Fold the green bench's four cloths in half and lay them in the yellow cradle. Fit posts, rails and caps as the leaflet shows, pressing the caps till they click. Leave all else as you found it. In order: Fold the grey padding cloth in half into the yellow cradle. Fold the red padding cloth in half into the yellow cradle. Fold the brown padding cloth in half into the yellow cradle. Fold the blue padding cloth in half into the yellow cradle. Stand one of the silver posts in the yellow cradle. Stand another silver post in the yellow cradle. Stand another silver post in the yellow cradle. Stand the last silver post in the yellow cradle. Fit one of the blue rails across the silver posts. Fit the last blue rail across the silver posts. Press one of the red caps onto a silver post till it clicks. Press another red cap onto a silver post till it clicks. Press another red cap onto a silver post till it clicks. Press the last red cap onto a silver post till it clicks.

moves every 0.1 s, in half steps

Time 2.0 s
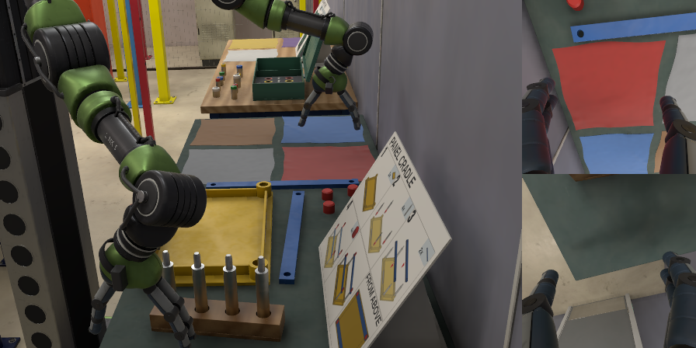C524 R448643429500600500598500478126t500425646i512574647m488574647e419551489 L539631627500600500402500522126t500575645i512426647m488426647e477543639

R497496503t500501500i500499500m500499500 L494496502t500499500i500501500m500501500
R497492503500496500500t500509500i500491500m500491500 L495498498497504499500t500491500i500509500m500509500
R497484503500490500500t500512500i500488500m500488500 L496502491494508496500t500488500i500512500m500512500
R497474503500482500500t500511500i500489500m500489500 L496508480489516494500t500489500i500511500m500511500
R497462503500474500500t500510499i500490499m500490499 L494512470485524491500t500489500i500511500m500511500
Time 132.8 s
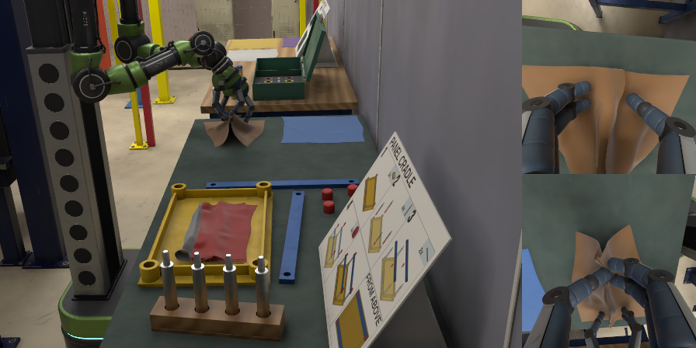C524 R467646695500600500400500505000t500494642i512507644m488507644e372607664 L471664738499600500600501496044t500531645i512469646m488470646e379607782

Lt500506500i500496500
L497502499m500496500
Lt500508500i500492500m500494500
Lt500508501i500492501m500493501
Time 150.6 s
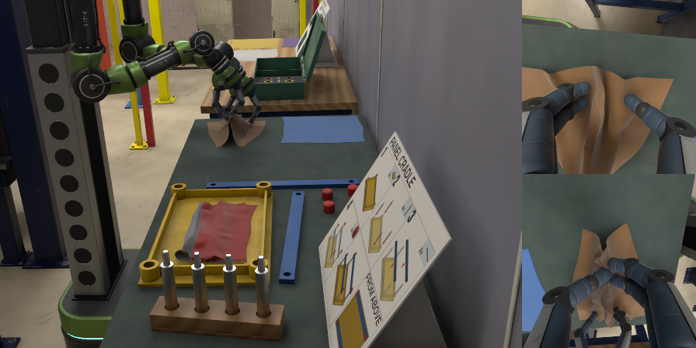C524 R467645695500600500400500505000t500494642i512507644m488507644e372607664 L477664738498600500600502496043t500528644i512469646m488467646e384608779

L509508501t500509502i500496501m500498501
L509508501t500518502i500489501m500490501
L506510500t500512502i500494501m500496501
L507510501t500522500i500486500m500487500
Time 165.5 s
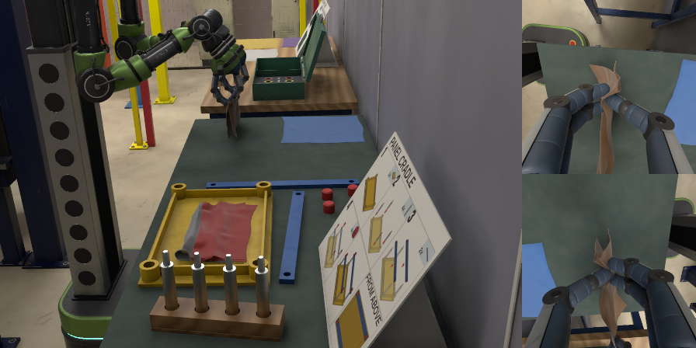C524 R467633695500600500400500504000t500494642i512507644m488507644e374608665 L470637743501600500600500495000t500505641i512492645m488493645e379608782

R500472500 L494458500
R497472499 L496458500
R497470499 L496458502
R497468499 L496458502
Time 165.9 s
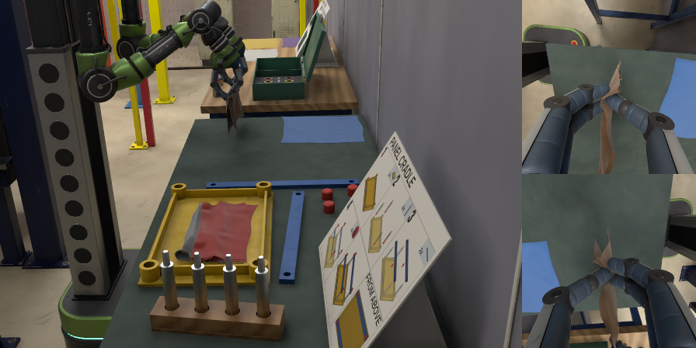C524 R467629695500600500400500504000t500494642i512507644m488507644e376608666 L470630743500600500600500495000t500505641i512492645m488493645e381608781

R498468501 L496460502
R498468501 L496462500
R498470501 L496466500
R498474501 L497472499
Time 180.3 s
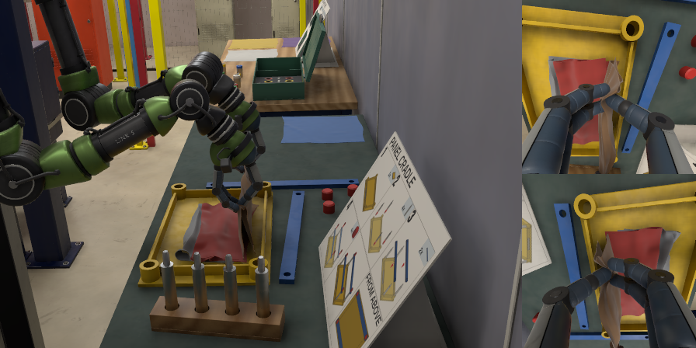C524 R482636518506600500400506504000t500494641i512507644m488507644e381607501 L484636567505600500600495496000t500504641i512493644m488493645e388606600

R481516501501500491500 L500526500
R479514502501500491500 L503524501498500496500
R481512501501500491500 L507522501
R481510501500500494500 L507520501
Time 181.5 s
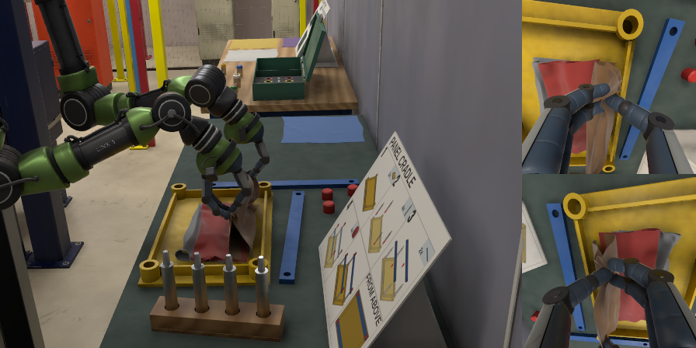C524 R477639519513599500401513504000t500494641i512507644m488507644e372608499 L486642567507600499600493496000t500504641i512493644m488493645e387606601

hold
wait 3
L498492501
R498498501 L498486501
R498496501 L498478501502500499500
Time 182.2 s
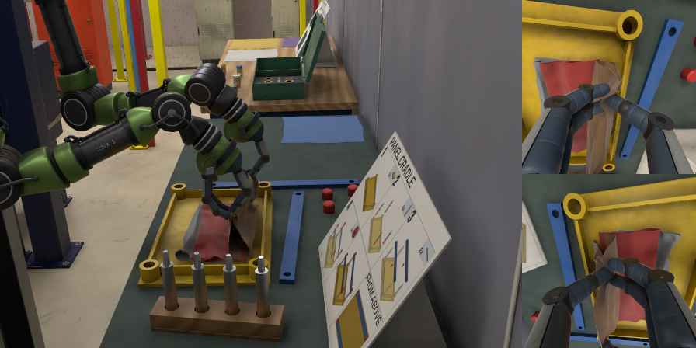C524 R477639519512599500401512504000t500494641i512507644m488507644e372608499 L486641567507600499600493496000t500504641i512493644m488493645e387606601

L498474501
R496496502 L497474499
R494496500 L496478500
R492498501 L494486500
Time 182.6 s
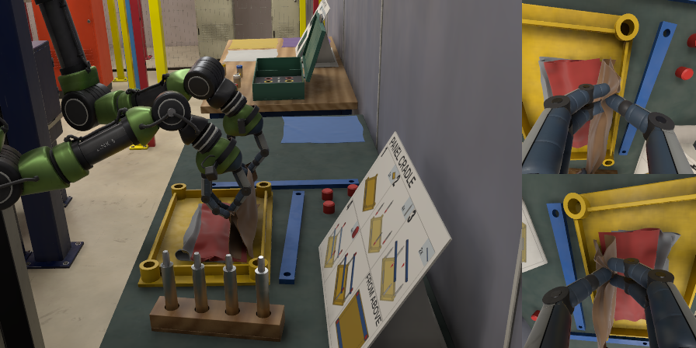C524 R477639519513599500401513504000t500494641i512507644m488507644e372608499 L486637567507600500600493496000t500504641i512493644m488493645e388606600

R489500500499500498500 L487494501498500496500
R487502501500500496500 L481502501500500494500
R483504501501500491500 L472506501500500489500
R479506502500500489500 L470508500501500487500
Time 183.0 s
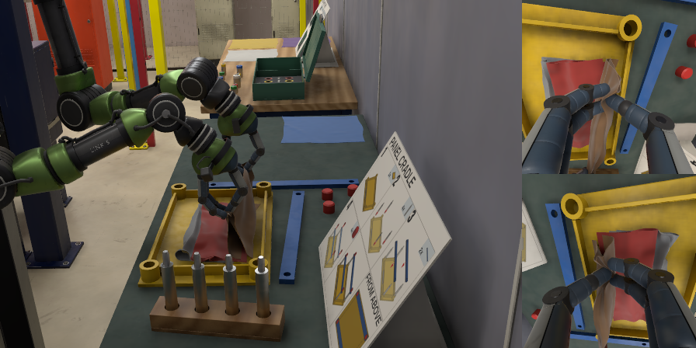C524 R475639519515599500401515504000t500494641i512507644m488507644e369608498 L483637567511599500599489496000t500504641i512493644m488493645e384607602

R475510502500500489500 L466512501501500487500
R475510502500500489500 L466516501499500487500
R474514500500500489500 L467520503499500487500
R474516500500500489500 L468522501499500487500
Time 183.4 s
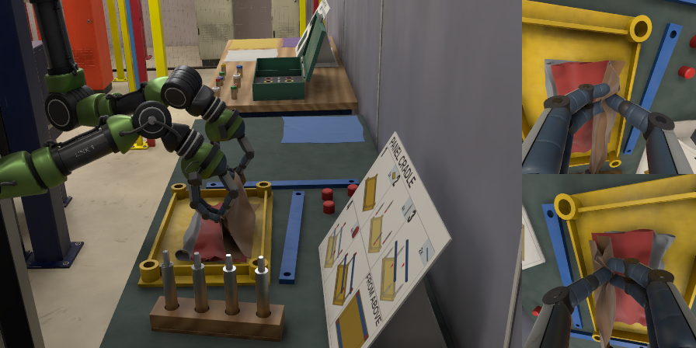C524 R471641519521598499402521504000t500495641i512507644m488507644e362608496 L478640567519598500598481496000t500504641i512493644m488493645e376608605

R474516500500500489500 L468524501499500487500
R472518501500500489500 L468526501499500487500
R472520501500500489500 L468526501499500487500
R472524501500500489500 L468526502499500487500
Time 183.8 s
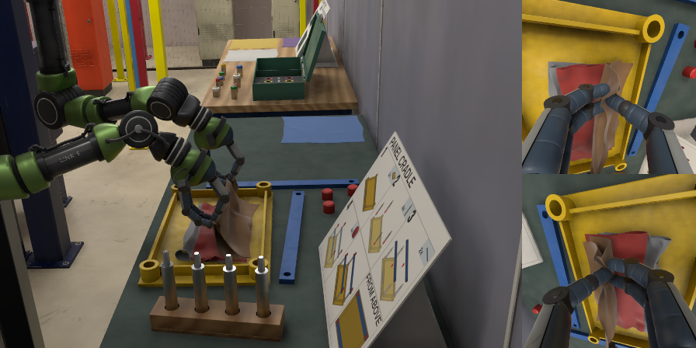C524 R467645519527596499404527504000t500495641i512507644m488507644e355607493 L473644567526597499597474497000t500504641i512493644m488493645e368608609

R473526503499500492500 L470526502499500487500
R475528502499500492500 L472528501500500489500
R475528502499500492500 L472530501500500489500
R475528502501500491500 L475530502500500489500
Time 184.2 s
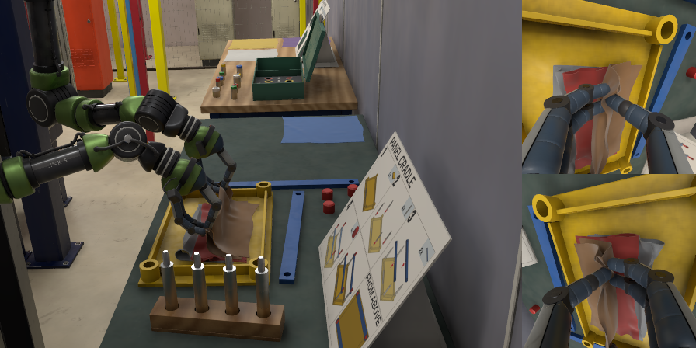C524 R463649519532595499405532504000t500495641i512507644m488507644e349606491 L469649568532595499595468497000t500504641i512493645m488493645e362607613

R475526502501500491500 L475528502501502491500
R477524501501500491500 L477526501501502491500
R480522500 L478522500500500494500
R485518500500500494500 L485518500500500494500
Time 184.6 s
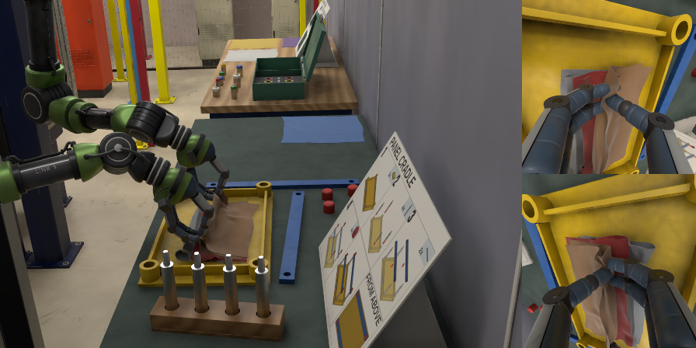C524 R460653520536593499407536504000t500495641i512507644m488507644e344605488 L466653568536593499593464496000t500504641i512493645m488493645e357606617

R489514500 L489514500
hold
L496504500
hold
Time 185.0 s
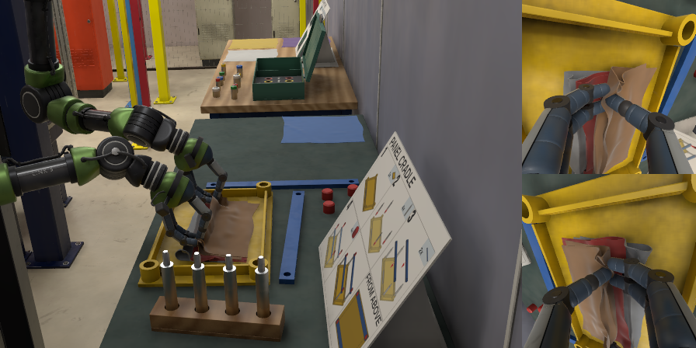C524 R459655520537593498407537504000t500495641i512507644m488507644e343604487 L465655568538593499593462496000t500504641i512493645m488493645e356606618

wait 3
Ri500487494
Rt500512494i500490496m500489495 Lt500489494i500511495m500511495
Rt500501499i500499499m500499499 Lt500500499i500502499m500501499
Rt500490503i500508502m500508502 Lt500511504i500493502m500492502
Rt500487504i500510502m500511502 Lt500514504i500490502m500490502
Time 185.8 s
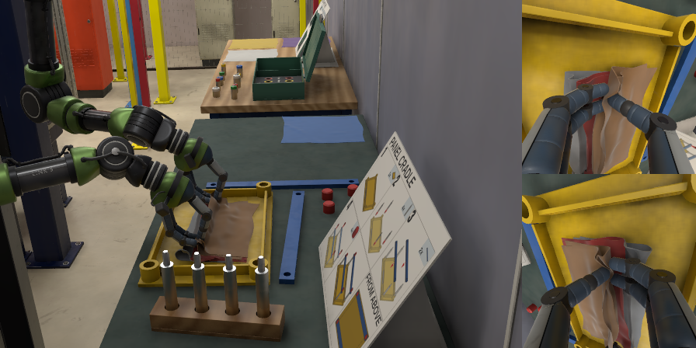C524 R459655520537593498407537504003t500490643i512510645m488510645e343604487 L465655568537593499593463496003t500510643i512490645m488490645e356606618

Rt500487504i500510502m500510502 Lt500514504i500490502m500490502
Rt500494502i500506501 Lt500506502i500495501m500495501
Ri500502501m500502501
Lt500499500
R496500500 L496498502
R492500501m500499500 L492498501
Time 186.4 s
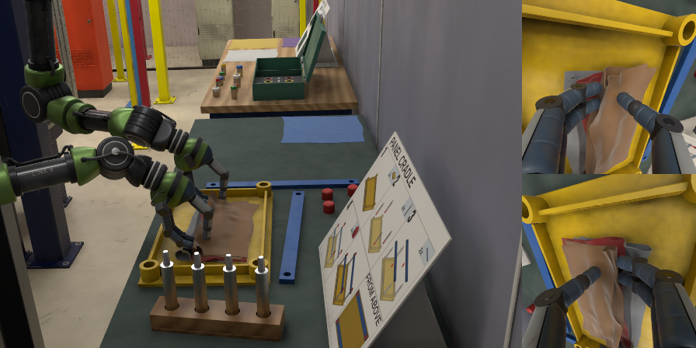C524 R459655520537593498407537504019t500481646i512518647m488518647e343604487 L465655568537593499593462496019t500518646i512483647m488483647e356606618

R487498501 L487498501
R483496501 L483498501
R478496500 L478498500
R478494500 L474496500497500499500
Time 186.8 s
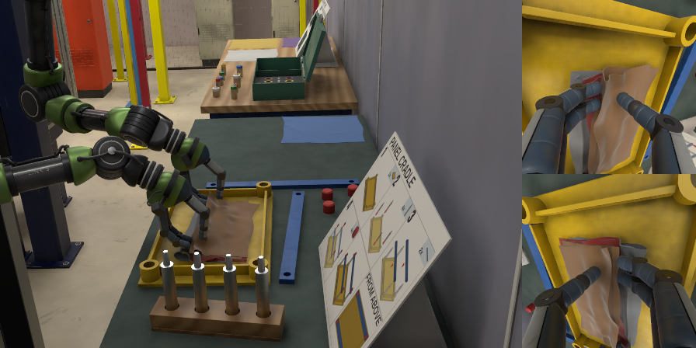C524 R457655520537593498407537504019t500481646i512517647m488517647e341604486 L462655568537593499593463496018t500518646i512483647m488483647e355606619

R477492503 L472494501498500501500
R477492501 L470494502
R477490501502500504500 L468492502500500504500
R477488501500500506500 L468490502500500506500
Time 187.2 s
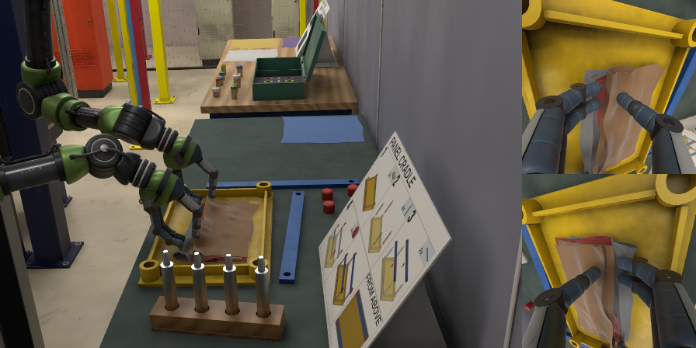C524 R453654520537593498407537504019t500481646i512517647m488517647e339603484 L458654568537593498593463496018t500518646i512483647m488483647e352605622

R481484501500500511500 L472486501499500509500
R485484500501500513500t500499500i500501500m500501500 L478484500501500513500t500501500i500499500m500499500
R496478500500500515500t500491500i500509500m500510500 L491478499500500515500t500510500i500490500m500490500
R504472500501500519500t500488500i500513500m500513500 L503470501501500519500t500513500i500487500m500487500
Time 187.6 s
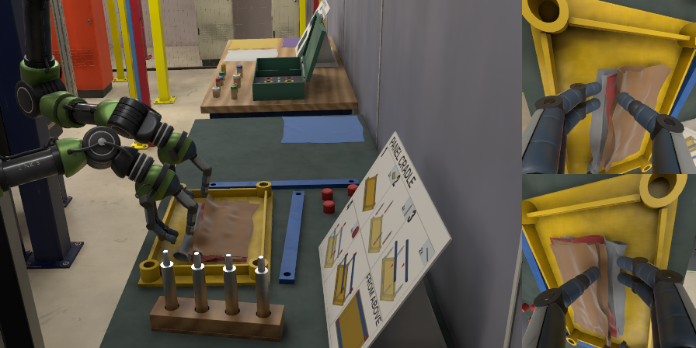C524 R450651520531595499405531504023t500479646i512519647m488519647e339603484 L454652568531595499595469496023t500521646i512481647m488481647e352604623

R514466503500500522500 L513464501500500522500
R521462504502500525500 L520460502502500525500
R526466504499500524500 L524464501502502525500
R528470505500500522500 L527470502501502523500
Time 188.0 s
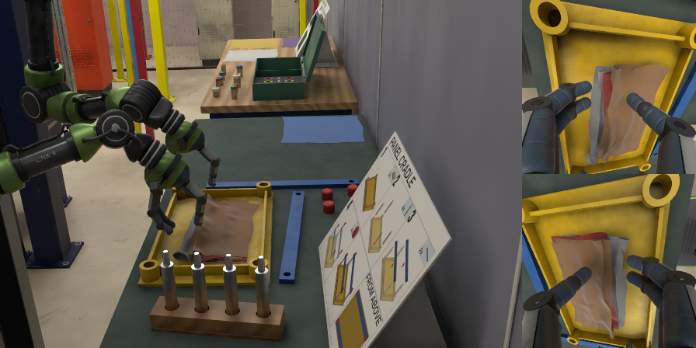C524 R453645520518598500402518504043t500469646i512530647m488530647e347605489 L456646569518598499598482496044t500531646i512470647m488470647e357606617

R532476504500500520500 L531476502500500520500
R538480502501500517500 L535478500501500517500
R544482501501500517500 L541482500500500515500
R550486501500500515500 L548484499502500514500
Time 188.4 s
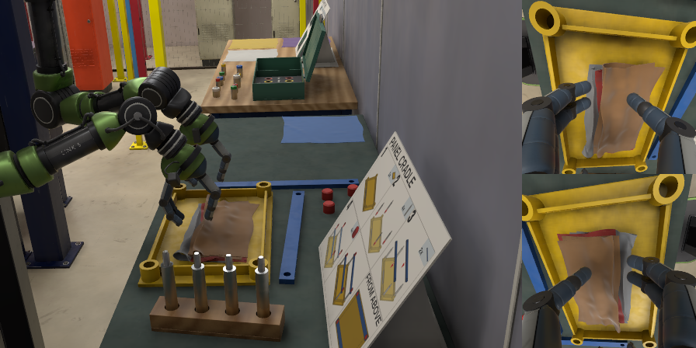C524 R459642521507600500400507504044t500469646i512530647m488530647e358607494 L462642569507600499600493496044t500531646i512470647m488470647e367608610

R555488501501500513500 L552488500501500513500
R555492501500500511500 L552490500500500511500
R548494499 L546492500
R538494502500500504500 L537494500500500504500
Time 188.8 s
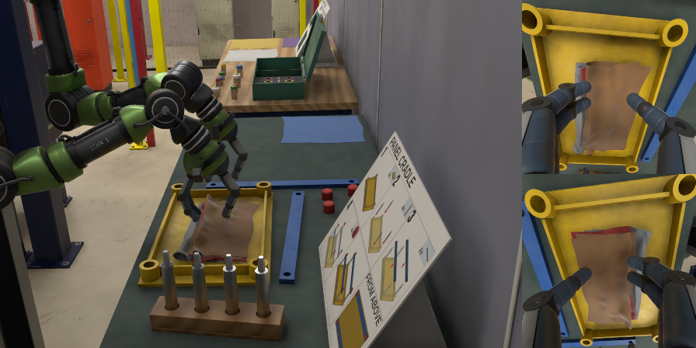C524 R468641521500600500400500504044t500469646i512530647m488530647e370608498 L471641569500600500600500496044t500531646i512470647m488470647e377608605

R522496501 L523496499
hold
R502498499
R499498498500500500500
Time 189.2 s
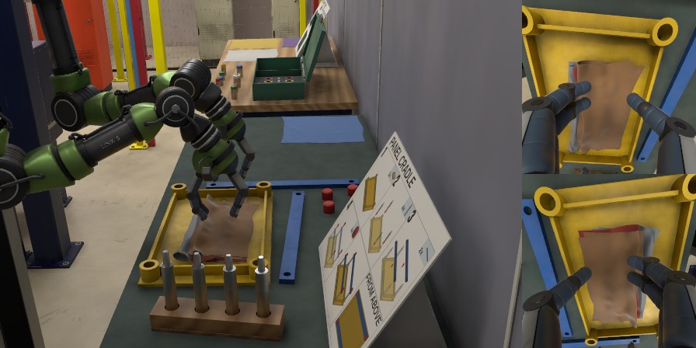C524 R471640521499600500400499504044t500469646i512530647m488530647e374608499 L474640568499600500600501496044t500531646i512470647m488470647e380607603

hold
hold
L498500501 B500501500
B500504500
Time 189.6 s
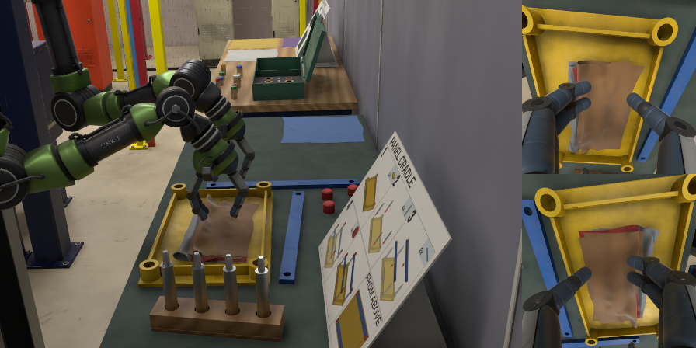C524 R472640521499600500400499504044t500469646i512530647m488530647e374608499 L474640568499600500600501496044t500531646i512470647m488470647e380607603

B500510500
B501516500
B501523500
B501530500
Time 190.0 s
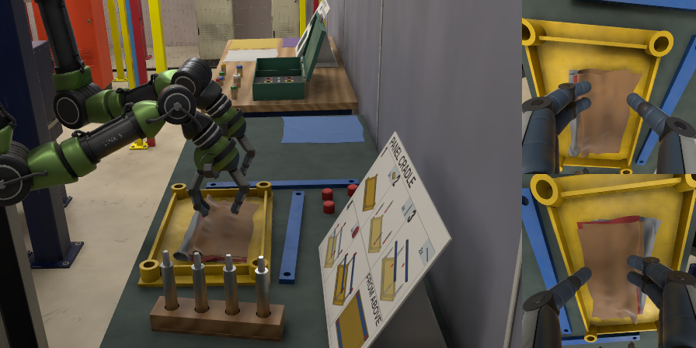C524 R472640526499600500400499504044t500469646i512530647m488530647e375608505 L474640574500600500600500496044t500531646i512470647m488470647e381607609

B502536500
R498498505 B502541500
B502546500
B502551500
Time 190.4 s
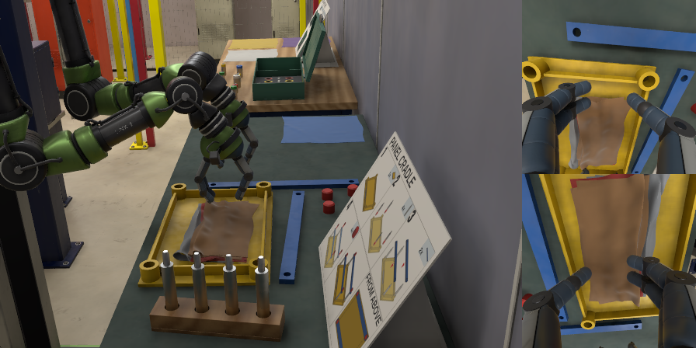C524 R474640543499600500400499504044t500469646i512530647m488530647e376608522 L476640591499600500600501496044t500531646i512470647m488470647e382607626

B503556500
B503560500
B503564500
B503567500
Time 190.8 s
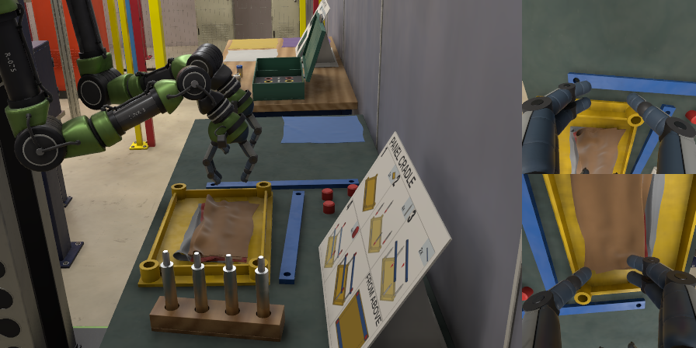C524 R476640568499600500400499504044t500469646i512530647m488530647e379608546 L478640615499600500600501496044t500531646i512470647m488470647e385607650

B503570499
B503572499
B503573500
B503574500
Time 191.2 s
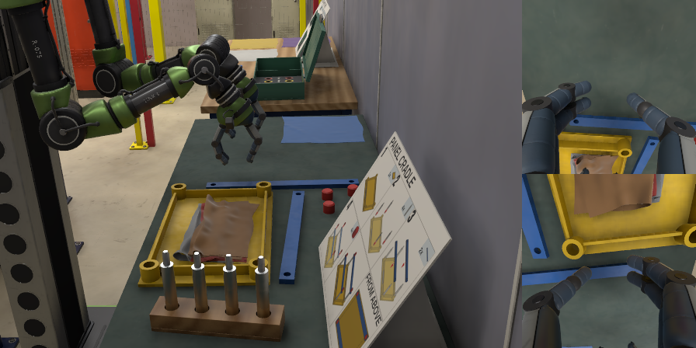C524 R479640597499600500400499504044t500469646i512530647m488530647e381608576 L481640645499600500600501496044t500531646i512470647m488470647e387607680

B503575500
B503575500
B503574500
B503573500
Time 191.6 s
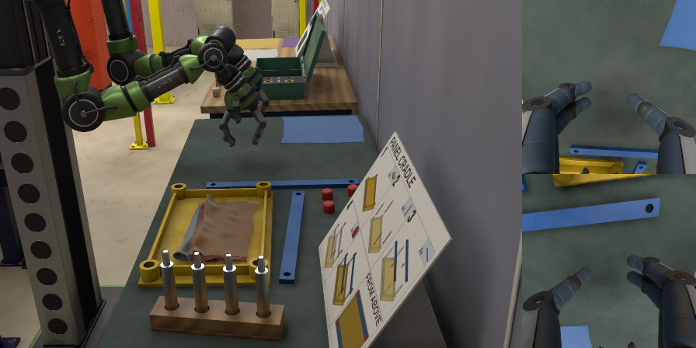C524 R481640628499600500400499504044t500469646i512530647m488530647e384608607 L484640676499600500600501495044t500531646i512470647m488470647e390607711

B503572500
B503569500
B503566500
B503562500
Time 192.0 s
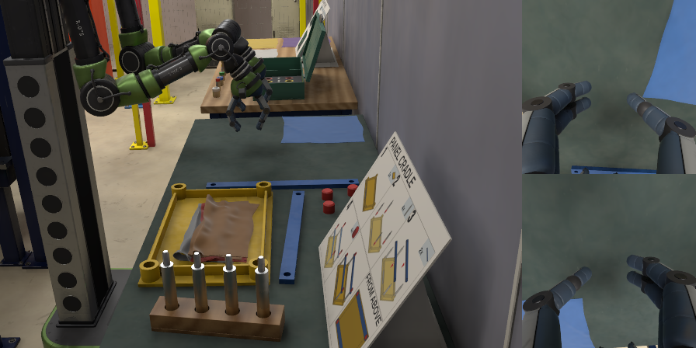C524 R484640657499600500400499504044t500469646i512530647m488530647e387608636 L486640705499600500600501495044t500531646i512470647m488470647e393607740

B503558500
B502554499
B502550499
B502544500
